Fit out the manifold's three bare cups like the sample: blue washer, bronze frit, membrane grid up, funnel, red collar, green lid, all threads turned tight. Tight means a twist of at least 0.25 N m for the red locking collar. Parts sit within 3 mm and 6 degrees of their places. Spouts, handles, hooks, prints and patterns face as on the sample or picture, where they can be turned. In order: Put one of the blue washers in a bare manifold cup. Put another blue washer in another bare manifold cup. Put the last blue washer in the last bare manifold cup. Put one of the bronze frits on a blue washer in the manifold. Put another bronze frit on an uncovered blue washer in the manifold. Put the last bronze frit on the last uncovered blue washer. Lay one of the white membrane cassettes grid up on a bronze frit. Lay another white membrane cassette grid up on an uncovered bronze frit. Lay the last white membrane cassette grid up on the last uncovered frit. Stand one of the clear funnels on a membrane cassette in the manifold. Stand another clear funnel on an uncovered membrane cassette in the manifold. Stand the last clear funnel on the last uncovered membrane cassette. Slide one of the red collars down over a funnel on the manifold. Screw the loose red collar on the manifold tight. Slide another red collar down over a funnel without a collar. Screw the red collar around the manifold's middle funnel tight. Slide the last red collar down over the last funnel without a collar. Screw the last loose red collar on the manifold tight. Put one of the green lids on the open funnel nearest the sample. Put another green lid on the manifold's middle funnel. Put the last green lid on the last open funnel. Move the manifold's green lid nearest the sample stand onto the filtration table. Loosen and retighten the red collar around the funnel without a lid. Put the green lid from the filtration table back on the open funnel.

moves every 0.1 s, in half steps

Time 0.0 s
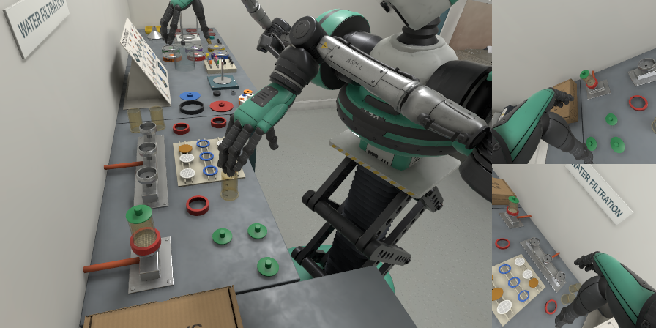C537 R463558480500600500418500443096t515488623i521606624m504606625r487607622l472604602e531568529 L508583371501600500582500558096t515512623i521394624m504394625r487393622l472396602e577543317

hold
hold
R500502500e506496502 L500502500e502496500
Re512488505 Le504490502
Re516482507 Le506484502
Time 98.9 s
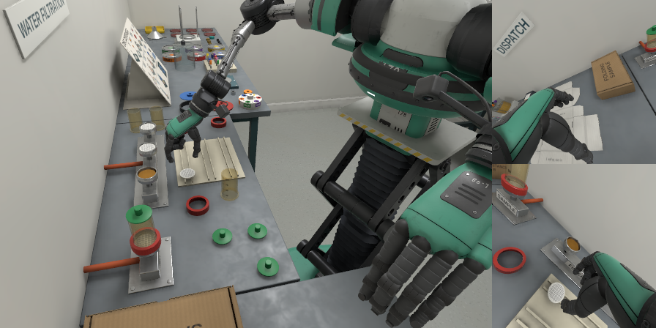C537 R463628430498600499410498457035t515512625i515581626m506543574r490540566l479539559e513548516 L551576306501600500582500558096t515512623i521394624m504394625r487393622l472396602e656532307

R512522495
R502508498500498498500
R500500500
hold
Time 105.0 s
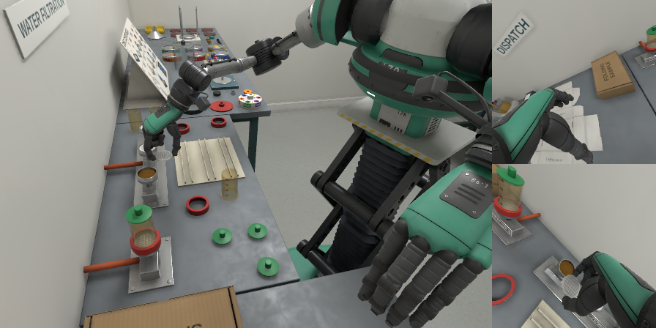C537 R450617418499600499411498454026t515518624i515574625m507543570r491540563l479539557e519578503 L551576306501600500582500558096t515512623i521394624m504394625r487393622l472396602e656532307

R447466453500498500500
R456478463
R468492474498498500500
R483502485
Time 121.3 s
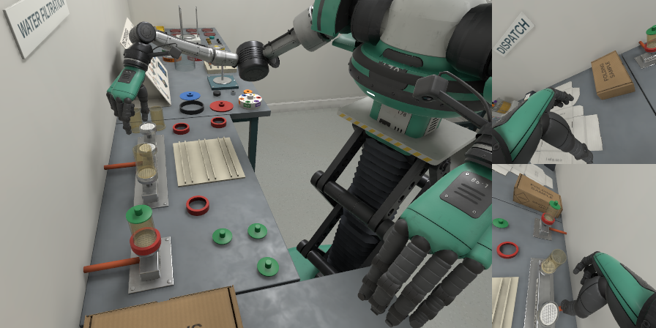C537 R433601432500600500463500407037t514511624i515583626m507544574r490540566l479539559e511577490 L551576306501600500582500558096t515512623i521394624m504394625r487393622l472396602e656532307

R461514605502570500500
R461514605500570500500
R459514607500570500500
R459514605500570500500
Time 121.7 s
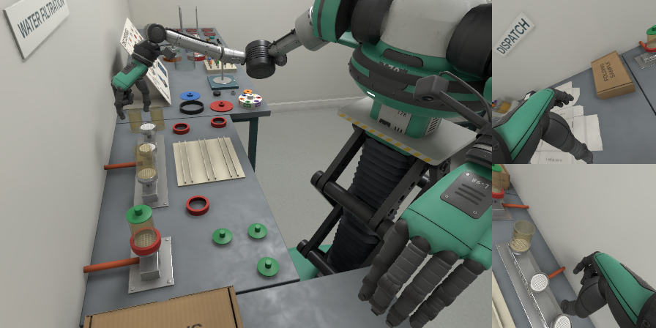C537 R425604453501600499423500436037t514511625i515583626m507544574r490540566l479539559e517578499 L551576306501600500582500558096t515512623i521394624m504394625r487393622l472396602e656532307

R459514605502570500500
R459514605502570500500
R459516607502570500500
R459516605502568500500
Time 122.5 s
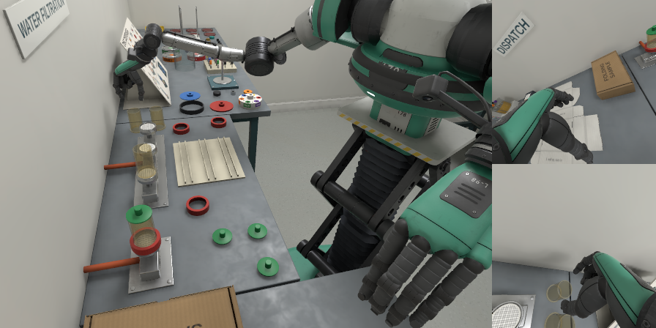C537 R408612494500600499403501525037t514511625i515583626m507544574r490540566l479539559e515576499 L551575306501600500582500558096t515512623i521394624m504394625r487393622l472396602e656532307

R488540527502532500500
R497526508502518500500
R500510502
hold
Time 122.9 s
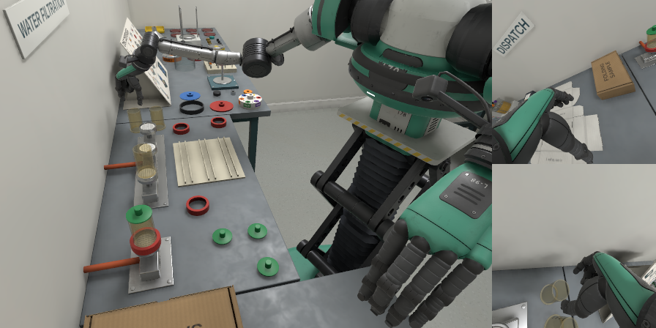C537 R407618498500600500409500541037t514511624i515583626m507544574r490540566l479539559e513577496 L551576306501600500582500558096t515512623i521394624m504394625r487393622l472396602e656532307

hold
R502518496500498500500
R503534492
R503544490
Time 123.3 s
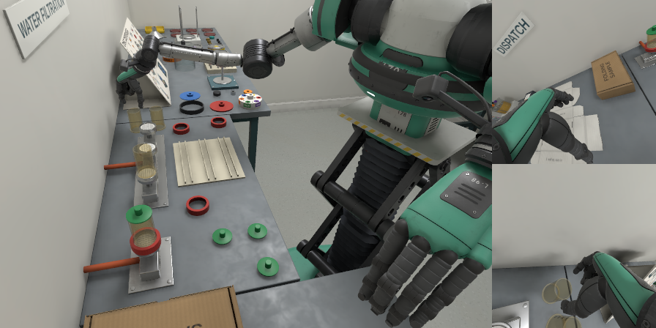C537 R407621497501600500408501540037t514511625i515583626m507544574r490540566l479539559e514578496 L551576306501600500582500558096t515512623i521394624m504394625r487393622l472396602e656532307

R501538490
R502532494
R502524498
R500516500
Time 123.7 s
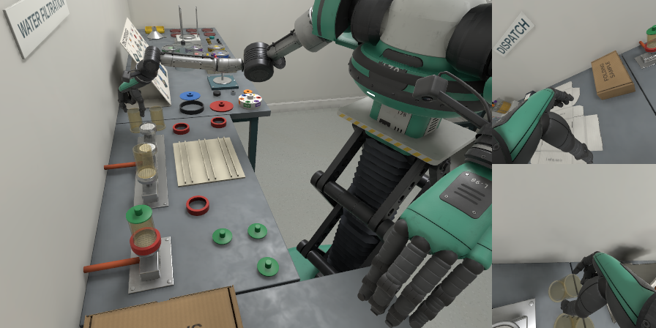C537 R407628496500600500408500540037t514511625i515583626m507544574r490540566l479539559e515579494 L551576306501600500582500558096t515512623i521394624m504394625r487393622l472396602e656532307

R500508500
R500504500
hold
hold
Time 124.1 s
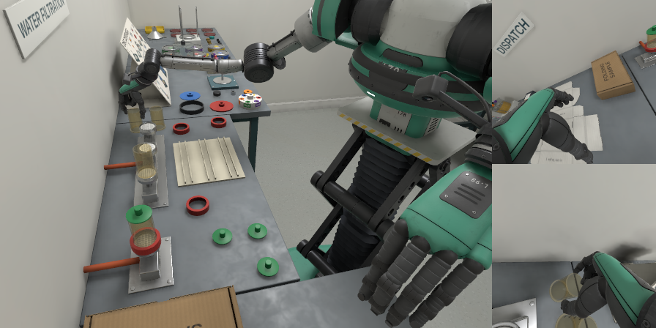C537 R407629496500600500408500540037t514511625i515583626m507544574r490540566l479539559e515580494 L551576306501600500582500558096t515512623i521394624m504394625r487393622l472396602e656532307

hold
hold
R500498500
hold
R500496500
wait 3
Rt500506500i500495500
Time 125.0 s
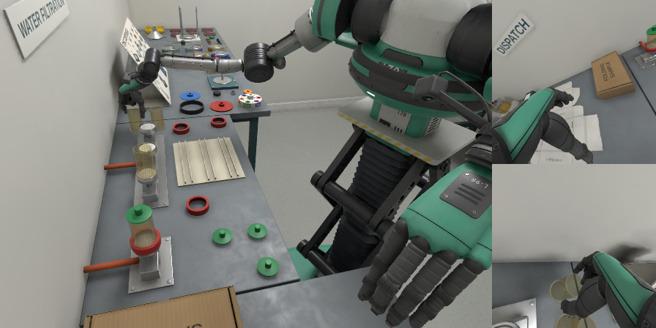C537 R407629496500600500408500540037t514511625i515583626m507544574r490540566l479539559e515580494 L551576306501600500582500558096t515512623i521394624m504394625r487393622l472396602e656532307

Rt500511500i500489500
Rt501504500i501497500
Rt501508499i501493499m500500498r500500498l500501498
Rt501500500i500496500m500500501r500499500l500501500
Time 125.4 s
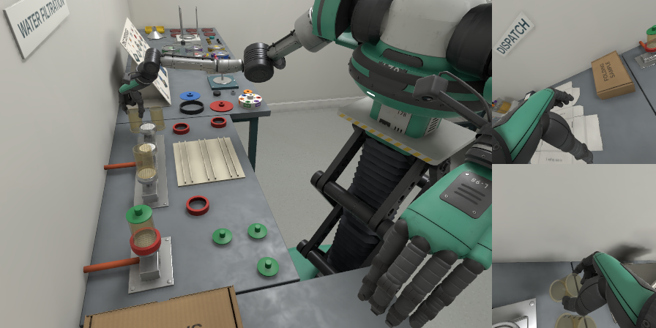C537 R407629496500600500408500540026t515519624i515576626m507544573r490540566l479539559e515580494 L551576306501600500582500558096t515512623i521394624m504394625r487393622l472396602e656532307

Rt500504499i500492499m500499500r500500499l500500499
Rt500507499i500490499m500500497r500500497l501500497
Rt500509499m500500497l501501497
Rt500510499m500500497r500500497
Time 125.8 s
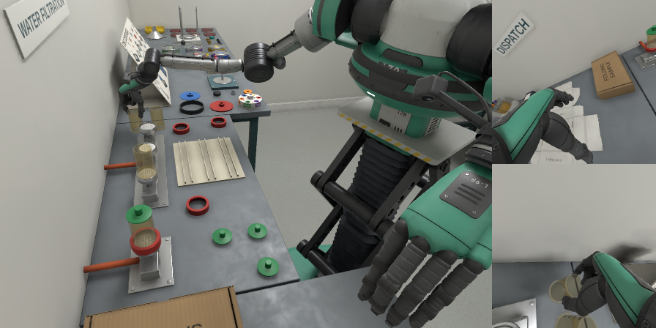C537 R407629496500600500408500540025t515518624i515573626m507544571r490540563l479539556e515580494 L551576306501600500582500558096t515512623i521394624m504394625r487393622l472396602e656532307

Ri501491498m500500497r500500497l500501498
Rm500500497l500500498
Rm500500497r500500497l500500498
hold
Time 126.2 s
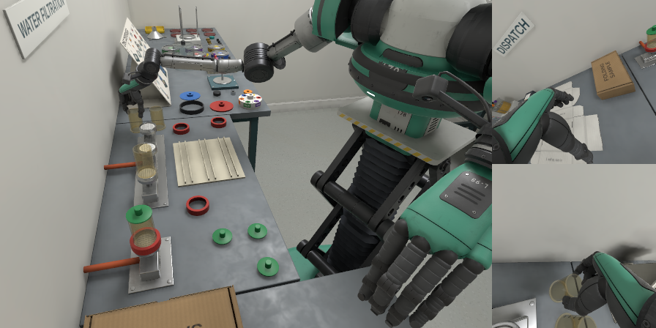C537 R407629496500600500408500540025t515519624i515573625m507544567r490540559l479540554e515580494 L551576306501600500582500558096t515512623i521394624m504394625r487393622l472396602e656532307

R500494500t500509499m500500497r500501497l500501498
R500482500
R502462498
R503440492500502502500m500501498r500501499l500501499
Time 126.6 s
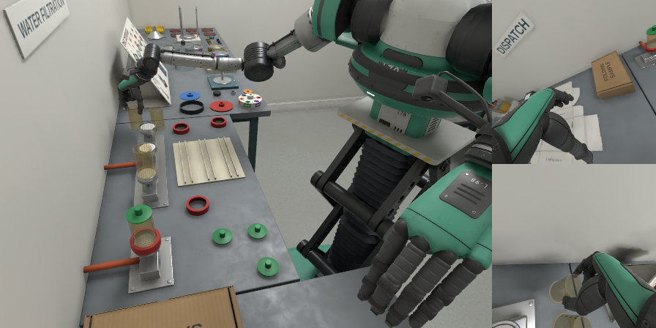C537 R408624496500600500408500540025t514518625i515572625m507544565r490541557l478541552e515579495 L551576306501600500582500558096t515512623i521394624m504394625r487393622l472396602e656532307

R510424475
R521418455500504500500
R534424438500506498500r499501499
R547436425500506498500
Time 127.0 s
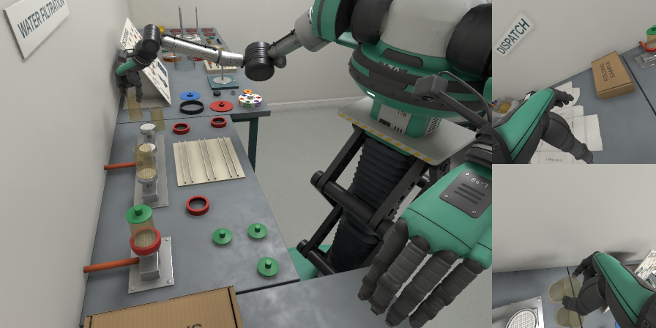C537 R412608486499600500410499543025t514518625i515572625m507545563r490542556l478542551e515579496 L551576306501600500582500558096t515512623i521394624m504394625r487393622l472396602e656532307

R557450424500504498500
R561462428500504500500
R554476442500504500500
R543494457
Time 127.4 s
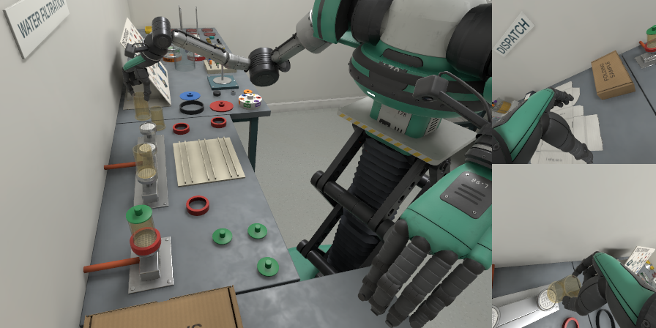C537 R424601473498600500411498546025t514518625i515572625m507545563r489542556l478542551e519583495 L551576306501600500582500558096t515512623i521394624m504394625r487393622l472396602e656532307

R526502474500502498500
hold
hold
hold
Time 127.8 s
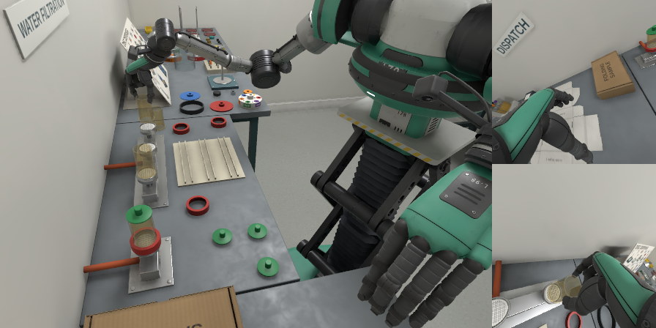C537 R426602471499600500411499546025t514518625i515572625m507545563r489542556l478542551e520585494 L551576306501600500582500558096t515512623i521394624m504394625r487393622l472396602e656532307

R500500500
R500504500496500498500
R498510500492500497500
R496516502488500495500
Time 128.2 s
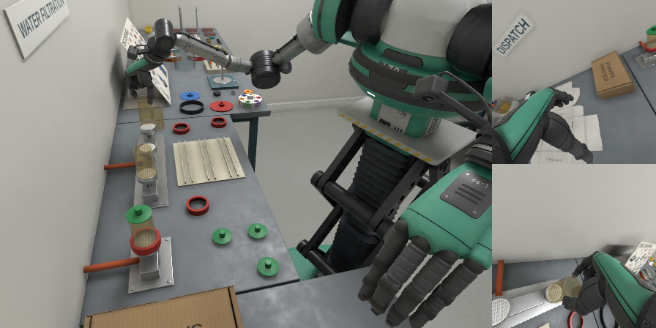C537 R426603471501600497411502546025t514518625i515572625m507545563r489542556l478542551e520585494 L551576306501600500582500558096t515512623i521394624m504394625r487393622l472396602e656532307

R494516506486500495500
R497514508488500497500
R498512506494500498500
R500512504
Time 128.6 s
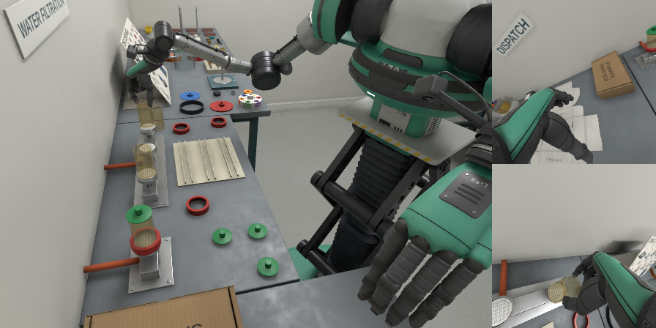C537 R425606472504599490411508546025t514518625i515572625m507545563r489542556l478542551e521586494 L551576306501600500582500558096t515512623i521394624m504394625r487393622l472396602e656532307

R498510506
R498508504504500502500
R502506496510500503500
R503504488514500505500
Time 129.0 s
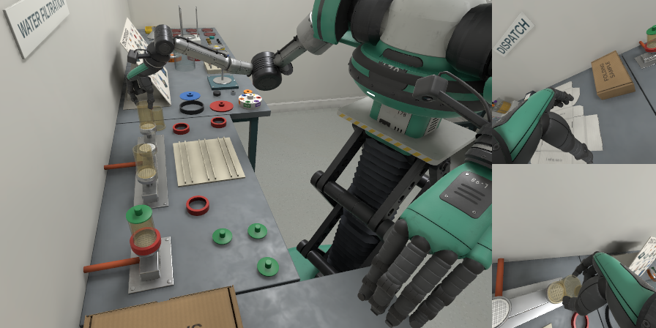C537 R425608472502600494411504546025t514518625i515572625m507545563r489542556l478542551e521586494 L551576306501600500582500558096t515512623i521394624m504394625r487393622l472396602e656532307

R505504486514500503500
R503502490508500501500
R502500496504500502500
hold
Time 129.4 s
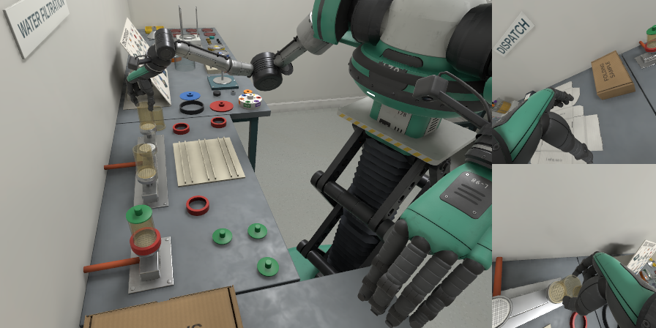C537 R426608471500600500411500546025t514518625i514572625m507545563r489542556l478542551e521586493 L551576306501600500582500558096t515512623i521394624m504394625r487393622l472396602e656532307

hold
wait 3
R500502500
hold
hold
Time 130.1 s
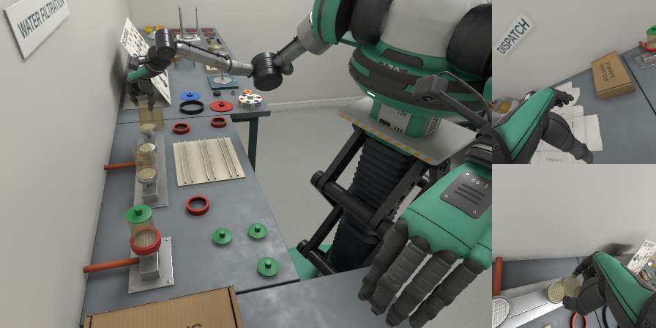C537 R426608471500600500411500546025t514518625i514573625m507545563r489542556l478542551e521586493 L551576306501600500582500558096t515512623i521394624m504394625r487393622l472396602e656532307

R500502498
hold
Rt500507499i501494500r500501500
Rt500502500i500498500r500501500
Rt500499500i500501500r500499500
Rt500498500r500499500
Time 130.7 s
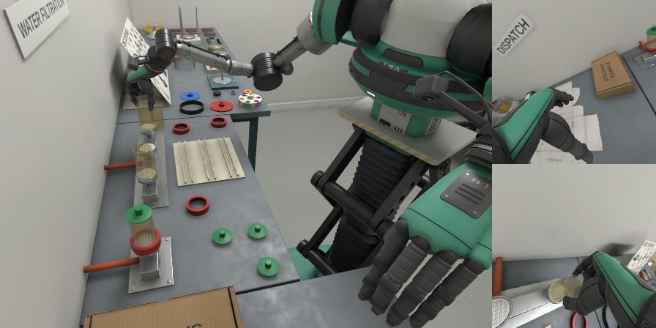C537 R426608470500600500411500546027t513518625i514574625m507545563r490543556l478542551e521586493 L551576306501600500582500558096t515512623i521394624m504394625r487393622l472396602e656532307

Rt500498500i500501500
Rt501497500i500502500
Rt501496500i500505500m500500502r500500501l500499501
Rt501497500m500499506r500498503l500500503
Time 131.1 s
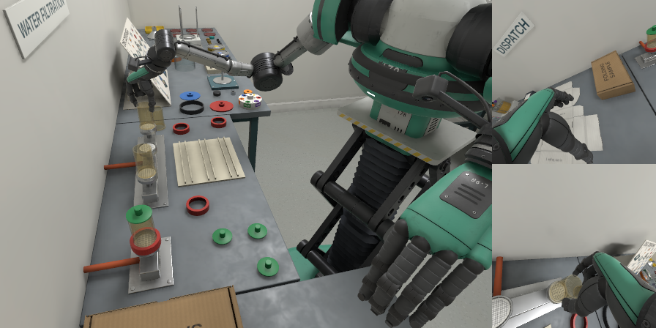C537 R426609470500600500411500546032t514514625i514578625m507545564r490542557l478542552e521586493 L551576306501600500582500558096t515512623i521394624m504394625r487393622l472396602e656532307

Ri501503500m500500506r500499506l500499504
Rt501500500m500500506r500499504l501498506
Rm500500505r500500503l501498503
Rm500499504r500500502l500500502
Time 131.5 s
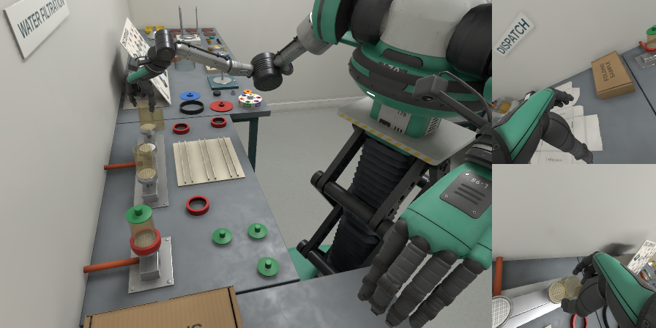C537 R426609470500600500411500546033t515513625i515580625m507544572r490540562l478540557e521586493 L551576306501600500582500558096t515512623i521394624m504394625r487393622l472396602e656532307

Rr500500502l500500502
Rr500500502
Rm500500501r500500502
R500498500t500498500i500503500r500500502
R500488500t500497500i500504500l501499501
R500474504500504500500i500503500
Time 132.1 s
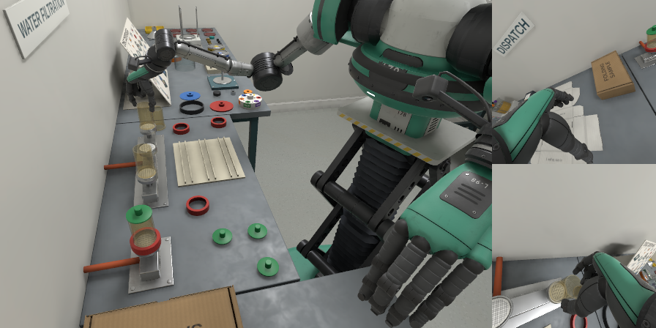C537 R426608470500600500411500546036t515512625i515582625m507543574r490540566l478539559e521586493 L551576306501600500582500558096t515512623i521394624m504394625r487393622l472396602e656532307

R501454514500520500500
R502446532500540500500
R500464564500556500500
R500496594500566498500
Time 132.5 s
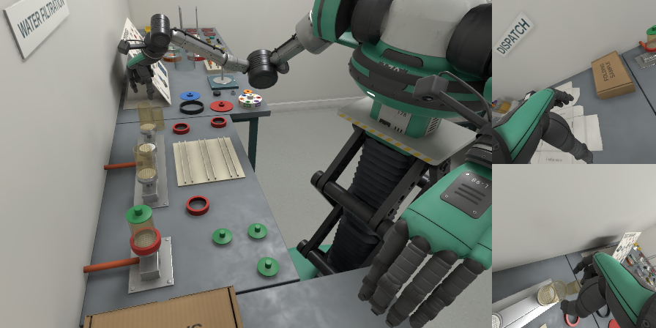C537 R426599477500600500425500566038t515511625i515583625m507543574r490540566l479539560e517583492 L551576306501600500582500558096t515512623i521394624m504394625r487393622l472396602e656532307

R501526608500570498500e490488505
R501544604500568500500
R499562584502566500500
R500572558502560500500
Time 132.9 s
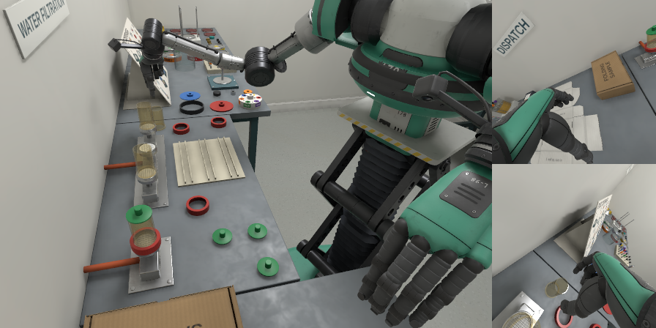C537 R425607497500600499464501593038t515511625i515583625m507543574r490540566l479539560e515582491 L551575306501600500582500558096t515512623i521394624m504394625r487393622l472396602e656532307

R500566532502548500500
R501550514502532500500
R500528502500516500500
R502510500500506500500
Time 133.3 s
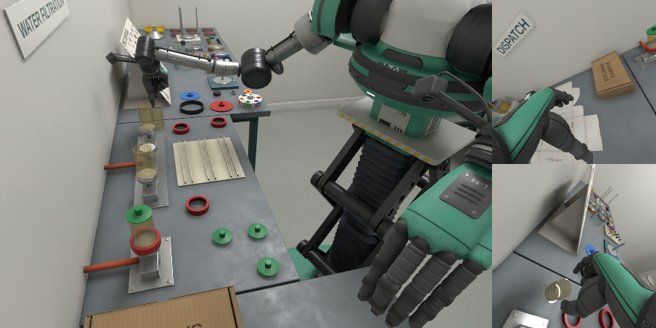C537 R426618501501600500488500599038t515511625i515583625m507543574r490540566l479539560e513581486 L551576306501600500582500558096t515512623i521394624m504394625r487393622l472396602e656532307

hold
hold
R500516500
R500534502500500502500
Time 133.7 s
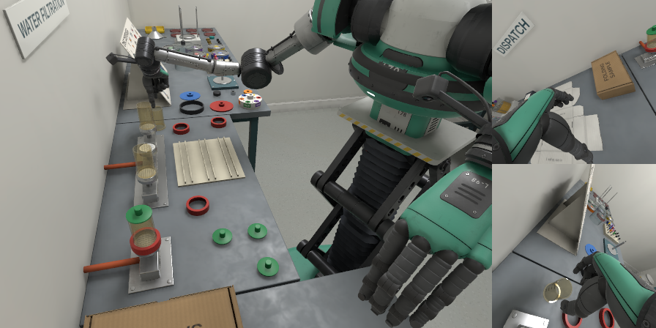C537 R426619501501600500489500599038t515511625i515583625m507543574r490540566l479539560e513582486 L551575306501600500582500558096t515512623i521394624m504394625r487393622l472396602e656532307

R500542502
R500540504
R500532502
R500524502
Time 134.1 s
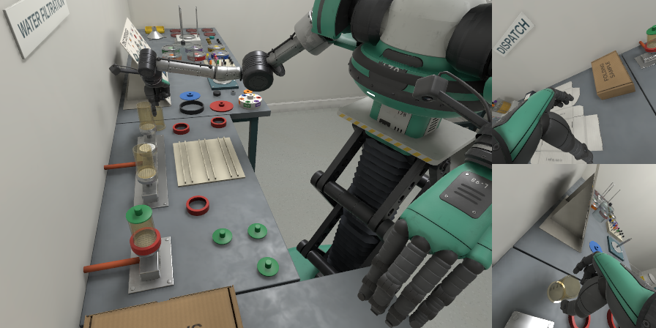C537 R426627502500600500489500599038t515511625i515583625m507543574r490540566l479539560e514583485 L551576306501600500582500558096t515512623i521394624m504394625r487393622l472396602e656532307

R500514500
R500510500
hold
hold
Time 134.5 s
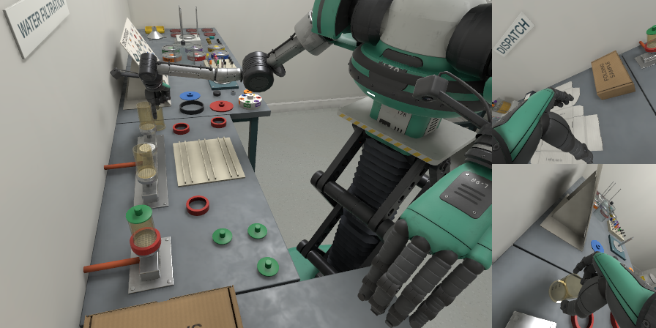C537 R426630502500600500489500599038t515511625i515583625m507543574r490540566l479539560e514584485 L551576306501600500582500558096t515512623i521394624m504394625r487393622l472396602e656532307

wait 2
Rt500503500i500497500
Rt500508500i500492500
Rt500503500i500495500
Rt500505499i500495499m500500499r500500499l500500499
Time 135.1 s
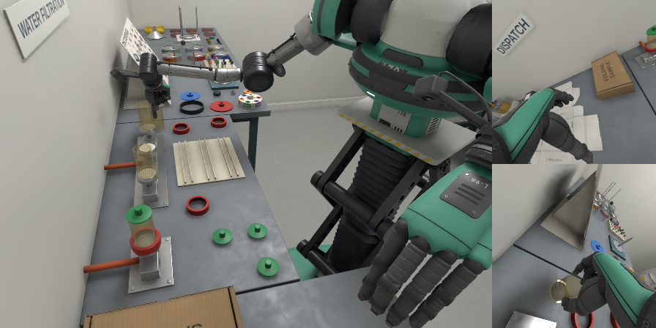C537 R426629502500600500489500599030t515516625i515577625m507543574r490540566l479539560e514584485 L551576306501600500582500558096t515512623i521394624m504394625r487393622l472396602e656532307

Rt500501500i500498500m499500500r500500501
Rt500504500i500495500
Rt500504500r500500501
Rt500501500i499500500
Rt500504499i500496499r500500499
